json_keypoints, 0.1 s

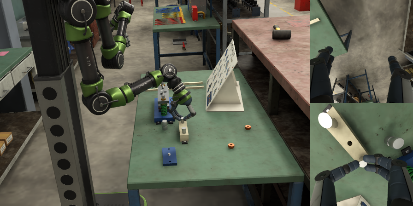R 461 -77 49, 0 0 -100, -87 50 0, 8, tips 0 -12 129, 12 12 131, -12 13 131. L 100 620 255, -6 15 -99, -91 39 12, 126, tips 0 75 145, 12 -74 147, -12 -74 147. Base. Camera 405 -1564 822, -4 91 -41, 100 2 -6
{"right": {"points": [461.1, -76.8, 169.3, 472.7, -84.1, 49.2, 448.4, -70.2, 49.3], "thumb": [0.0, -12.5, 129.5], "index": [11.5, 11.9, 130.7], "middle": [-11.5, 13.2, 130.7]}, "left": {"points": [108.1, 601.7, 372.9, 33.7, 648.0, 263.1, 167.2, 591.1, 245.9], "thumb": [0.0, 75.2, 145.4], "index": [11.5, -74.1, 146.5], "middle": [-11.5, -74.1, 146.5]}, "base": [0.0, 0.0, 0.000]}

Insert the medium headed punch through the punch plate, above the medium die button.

{"right": {"points": [461.0, -76.8, 169.3, 469.2, -82.2, 49.3, 451.8, -72.2, 49.4], "thumb": [0.0, -9.5, 128.1], "index": [11.5, 9.8, 129.7], "middle": [-11.5, 11.2, 130.0]}, "left": {"points": [108.1, 601.9, 372.8, 33.8, 648.1, 262.9, 167.3, 591.2, 245.8]}, "base": [0.1, 0.0, 0.000]}
